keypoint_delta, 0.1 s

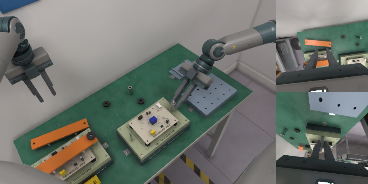R 99 722 523, -57 70 -44, 61 0 -79, 17. L -361 558 469, 0 100 0, 79 0 61, 35. Base. Camera 819, -6 77 64, 100 7 0

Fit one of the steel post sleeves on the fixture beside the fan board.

R499502500511500487491500513 L500500500 B500500500
